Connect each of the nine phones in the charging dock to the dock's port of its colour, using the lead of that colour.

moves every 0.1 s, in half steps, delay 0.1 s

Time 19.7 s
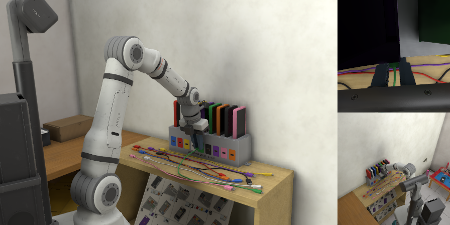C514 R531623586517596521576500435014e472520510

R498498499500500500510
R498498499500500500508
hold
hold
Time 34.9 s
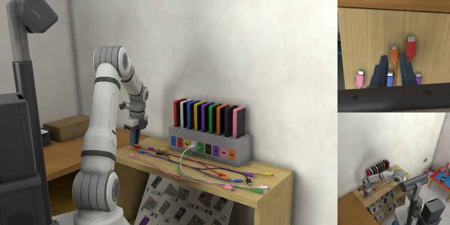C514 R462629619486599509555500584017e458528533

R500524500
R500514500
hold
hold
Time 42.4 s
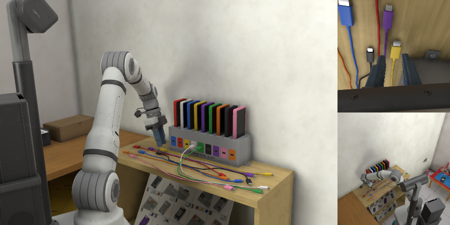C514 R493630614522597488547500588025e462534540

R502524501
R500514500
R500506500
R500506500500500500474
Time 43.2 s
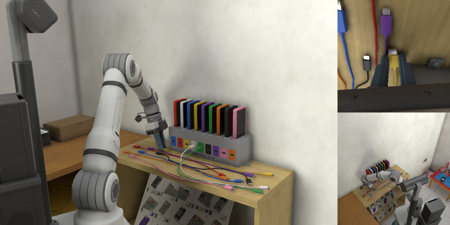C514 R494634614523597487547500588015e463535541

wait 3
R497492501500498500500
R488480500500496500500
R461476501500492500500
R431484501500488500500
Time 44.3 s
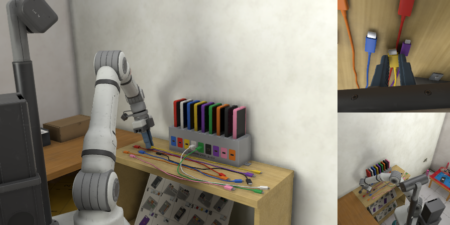C514 R476631614524597490536500593014e454532539

R493518501
R497510501502500501510
hold
hold
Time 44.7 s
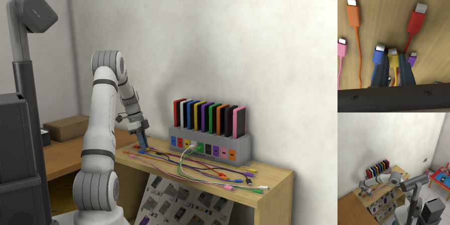C514 R475632615525597491535500594016e454532539

hold
R499512497499500502500
R499510497501500507500
R499510497504500514500
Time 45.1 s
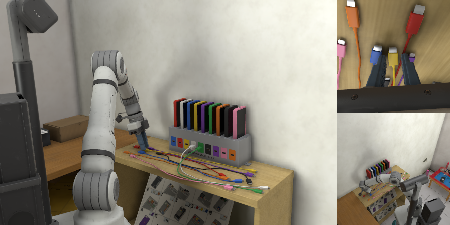C514 R475632615524597491535500594024e454532539

R501508498508500523500
R501504498510500531500
R501500498514500537500
R503496499515500538500
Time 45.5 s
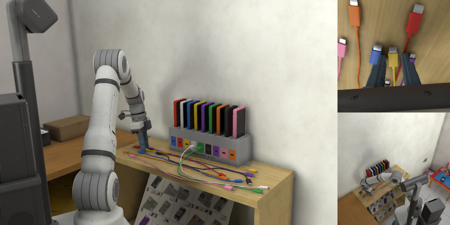C514 R474632615507600497534501594024e458530536

R503492499515500538500
R502490501512500536500
R502490501510500528500
R502492501507500520500
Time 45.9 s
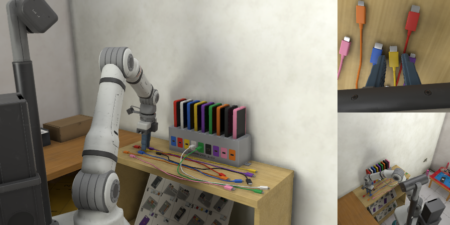C514 R475631615482598506535500594024e464529533

hold
hold
hold
hold
hold
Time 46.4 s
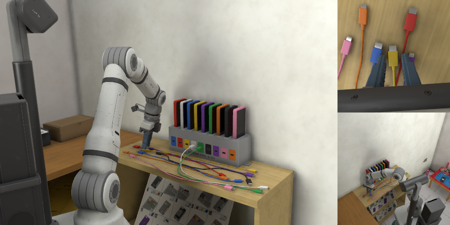C514 R475630615476597509534500594024e465529532

R498502499
hold
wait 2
R501506498500504500496
R499512497
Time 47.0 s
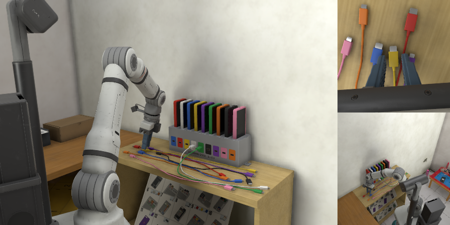C514 R474631615476597509535500594024e465529532

R499516497500506500500
R501514498500506500500
R501510498
R500506500
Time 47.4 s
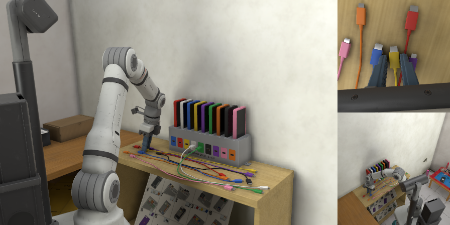C514 R474633614476597510538500592020e465529533

hold
R500506500500500500479
hold
hold
hold
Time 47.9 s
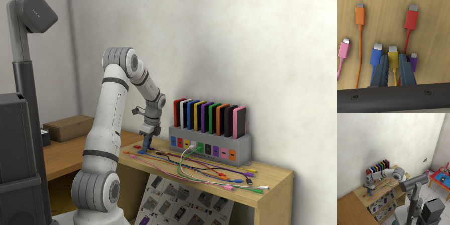C514 R475634614476597510539500592015e465529533

hold
hold
R499488497
R502474497500502500500
R507468495500512500500
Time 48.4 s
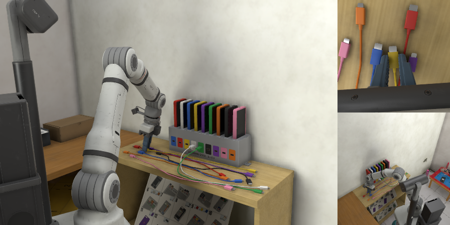C514 R475632614476597510539500592014e465529533

R512474491500520500500
R518484487500530500500
R523490483500536500500
R526492482500540500500
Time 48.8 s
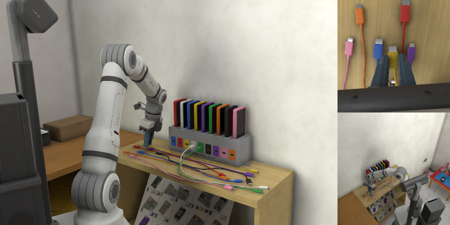C514 R477628612478597514553500585014e465527528

R526494482500542500500
R526494482500542500500
R527496481500540500500
R526494482500540500500
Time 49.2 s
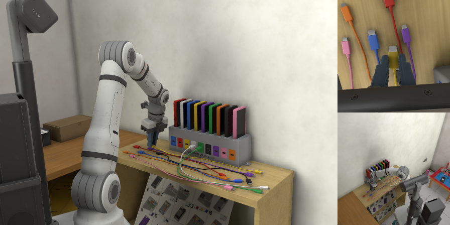C514 R483627608483597520577500564014e465523522

R524494481500540500500
R524494481500540500500
R526494482500540500500
R526494482498540499500
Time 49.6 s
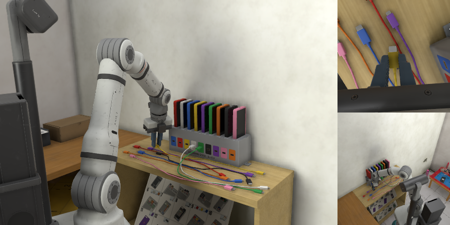C514 R488626605489597524592500540014e464521517

R526494482498540499500
R527494481500540500500
R529496481500540500500
R529496481500540500500
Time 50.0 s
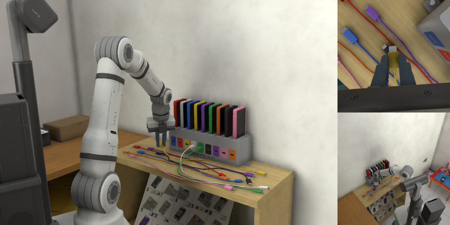C514 R493625601496597525599500513014e464520514

R529494481500540500500
R529494481500540500500
R529496481500540500500
R529496481500540500500
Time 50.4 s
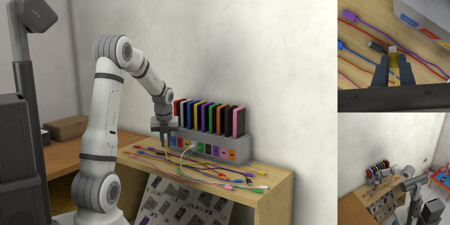C514 R499624597503597525599500486014e463519511

R529496481501542498500
R529496481501542498500
R528496483500540500500
R528496483499540502500
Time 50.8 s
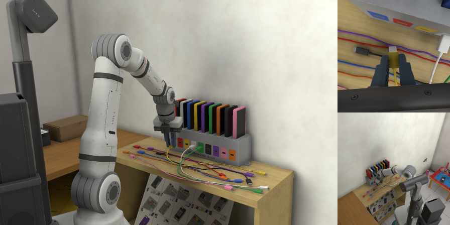C514 R504623594510597524592500461014e463518509

R528496483500540500500
R529498489498536499500
R530500496500528500500
R531502510500518500500
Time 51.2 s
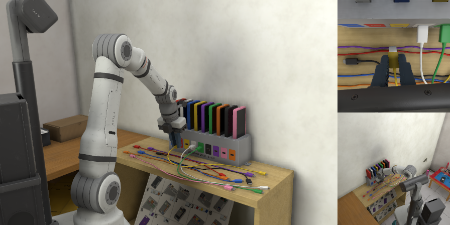C514 R510623591516597520578500437014e464519509

R526504519
R515502518
hold
hold
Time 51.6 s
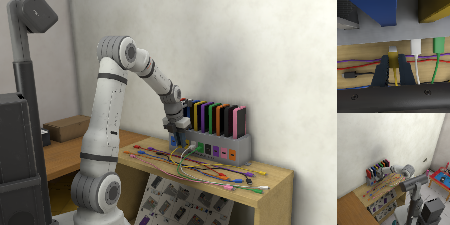C514 R514623594517597519576500435014e466520513

hold
hold
R504500505501502498500
R507500508504502497500
R509500509
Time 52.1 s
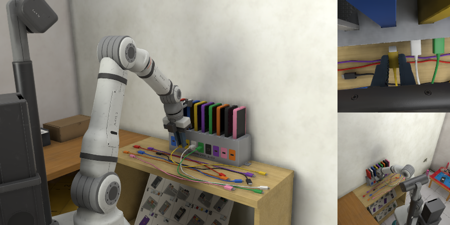C514 R514623595518596520575500434014e466520513

R508500507
R508500507
R509500509
R509500512
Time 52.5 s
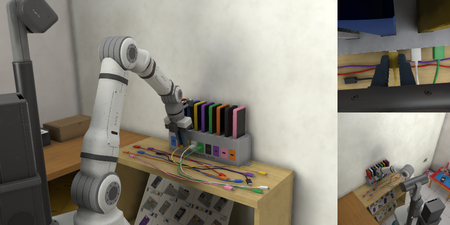C514 R516623596518596520575500434014e467520514

R511500513501500498500
R511500513
R511500513
R510500510
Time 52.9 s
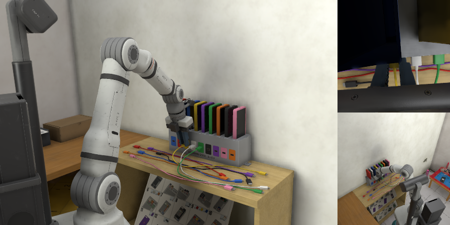C514 R517623598518596520575500434014e468521516

R509500509
R506500506
R502500501
R500500500
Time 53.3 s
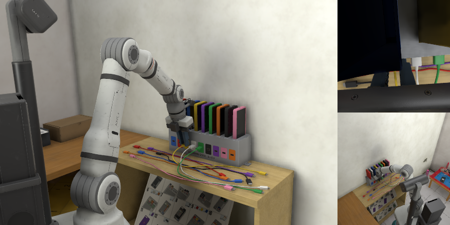C514 R517623598518596520575500434014e468521515

R499500497
hold
hold
R499498497500500500510
R499498497499500502507
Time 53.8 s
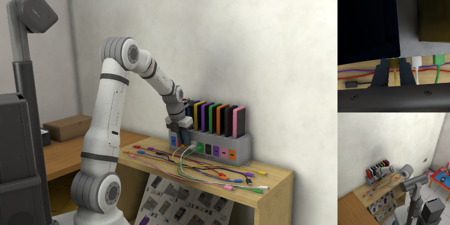C514 R517623598519596521575500434014e468521515

hold
hold
R498498499
R497486498
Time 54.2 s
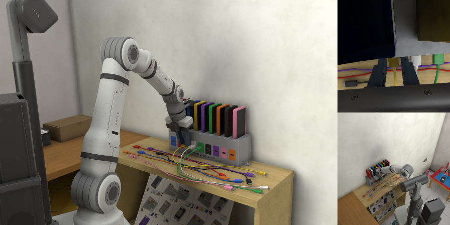C514 R517623597518596521575500434021e468521515

R494472494500498500500
R491468495500488500500
R489474499498478499500
R486484501498468499500
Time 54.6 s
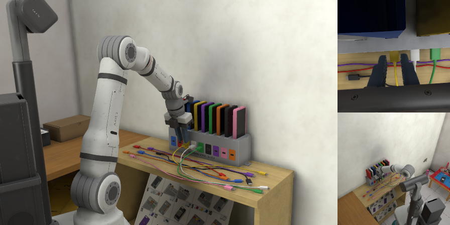C514 R516618597517596522578500438021e466520512

R482490504498462499500
R476492507500460500500
R471494511499460502500
R463498518499460502500
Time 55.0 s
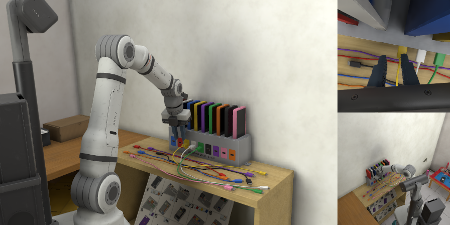C514 R511616598510596525593499463021e465519510

R458502522500458500500
R451504527500458500500
R448506528500458500500
R443508533499460502500
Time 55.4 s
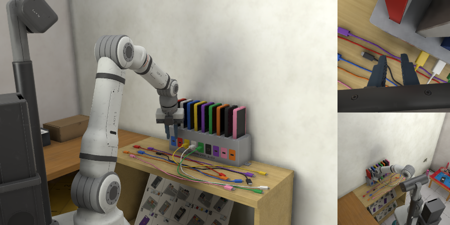C514 R502617603503596527600499491021e464520513

R442510534500460500500
R441508536500458500500
R441508536500458500500
R441510536499458502500
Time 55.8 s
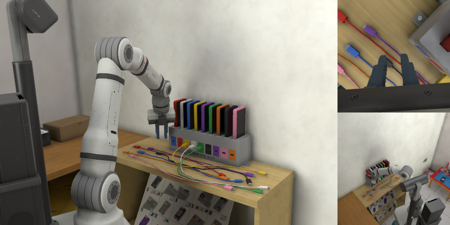C514 R490619610495596526598500520021e463521518

R441512536500460500500
R441512536500460500500
R441512536500458500500
R443512537500458500500
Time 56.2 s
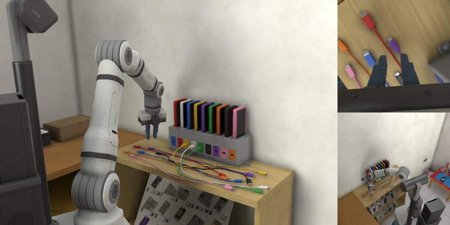C514 R479621617488597523588500547021e462524524

R443512537500458500500
R442514534499460502500
R448514533499462502500
R459512525500472500500
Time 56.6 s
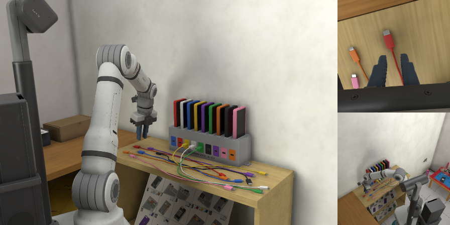C514 R467624625482597518572500569021e460528532

R471506519500480500500
R486502508
hold
hold
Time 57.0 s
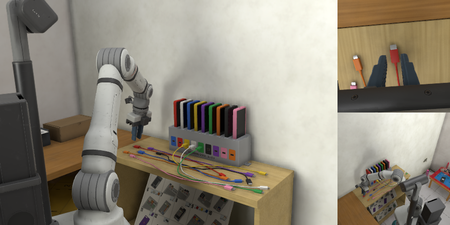C514 R464625627480597516565500576021e459530535

hold
hold
R500514500500496500500
R501528498500492500500
R501538498500492500500
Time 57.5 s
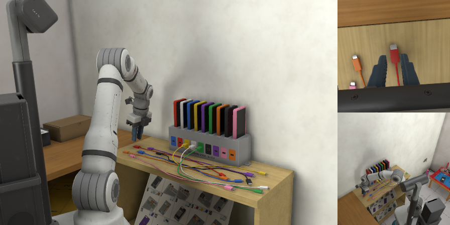C514 R464627627480597516563501577021e460530536

R501534498500494500500
R498528499
R500524500
R500514500
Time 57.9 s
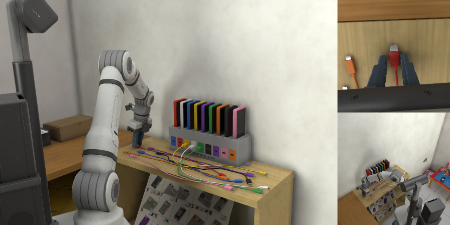C514 R464633627479597515561501579021e460532538

R500508500
hold
hold
R500500500500500500478
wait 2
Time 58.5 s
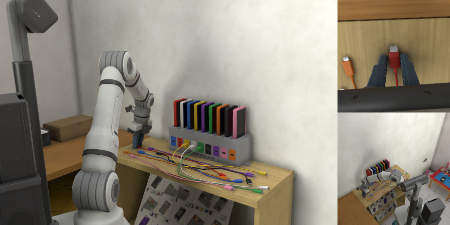C514 R464634627479597515561501579021e461532539

hold
hold
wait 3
R501486498
R502472497500504500500
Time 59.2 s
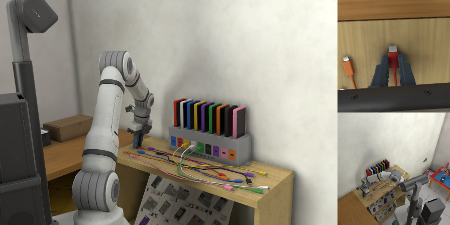C514 R464634627479597515561501579014e460532538

R509466491502512501500
R517474486500520500500
R525484480500530500500
R530490475500538500500
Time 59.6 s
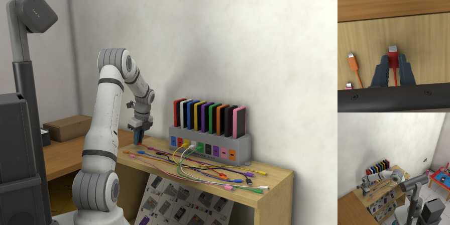C514 R466629625481597518569500573014e460529534

R533494470500540500500
R534494471500540500500
R533494473500540500500
R532494472500542500500
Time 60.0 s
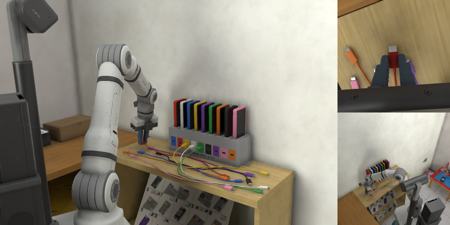C514 R473627619486596522586500551014e461525527

R532494472500542500500
R532492472500540500500
R533492473498540499500
R533494473498540499500
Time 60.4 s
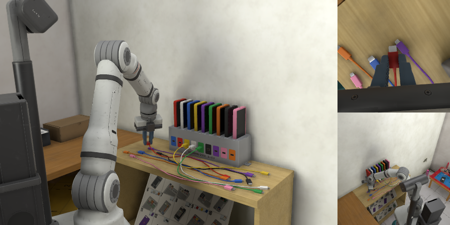C514 R479626614493596525597501525014e461523522

R534494471500540500500
R536494472500540500500
R536494472500542500500
R535496474500542500500
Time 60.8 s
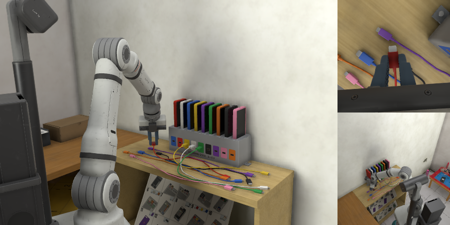C514 R486625608500597526600501497014e461521517

R536496472500540500500
R537496475500540500500
R539494476500540500500
R539494476500540500500
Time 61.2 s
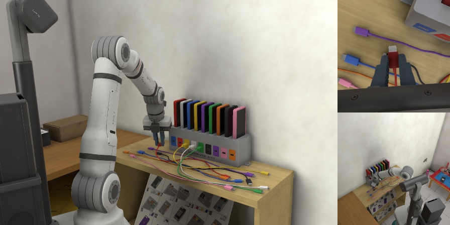C514 R493624603508597525595501469014e462520514

R537496475500540500500
R537498475500540500500
R537498482500536500500
R536498493498530499500
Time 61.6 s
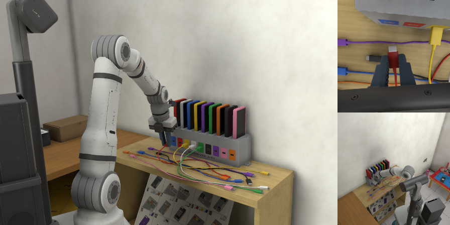C514 R501624598514597522583501444014e462519512

R532500508498518499500
R527504517500508500500
R517504514
hold
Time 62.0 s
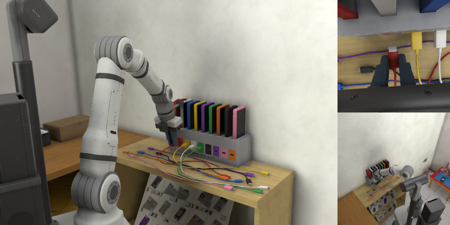C514 R507624599516597520576501435014e465521515

hold
R500498500
hold
hold
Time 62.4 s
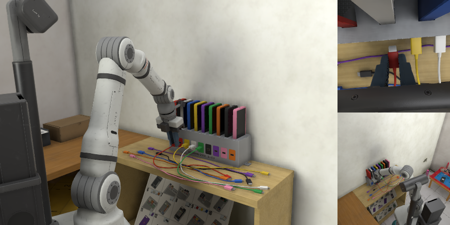C514 R507624600516597520576501435014e465521515

hold
hold
R504500505500502500500
R509500509
